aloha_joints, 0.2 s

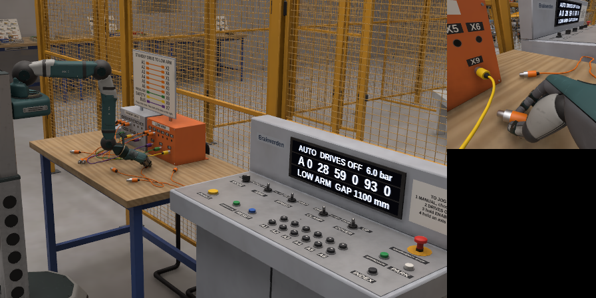R joints 23 83 100 -58 59, 583 -181 864, 65 29 -71, 41 -91 0, 6, tips 15 32 124, 15 62 125, 7 44 63. Torso joints 867. Base. Camera -905 -2778 1824, 58 76 -28, 80 -60 2
[0.400, 1.442, 1.746, -1.017, 1.028, 0.06, 0.015, 0.032, 0.124, 0.015, 0.062, 0.125, 0.007, 0.044, 0.063, 0.867, 0.000, 0.000, 0.000]

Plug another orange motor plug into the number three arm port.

[0.399, 1.395, 1.790, -1.012, 1.032, 0.00, 0.017, 0.045, 0.120, 0.017, 0.050, 0.122, 0.006, 0.044, 0.063, 0.867, 0.000, 0.000, 0.000]
